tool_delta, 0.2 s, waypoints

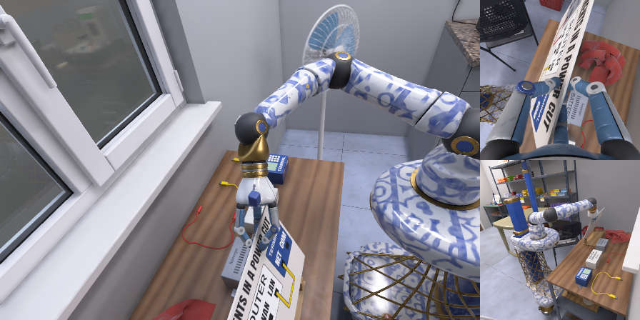R -41 505 294, -6 75 -65, -87 28 40, 1, tips 0 -7 145, 5 7 142, -6 7 142. Base. Camera 771, -11 65 75, 99 16 0

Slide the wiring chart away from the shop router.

R533496526499501500514t500522485i480484482m519485484 B500500500
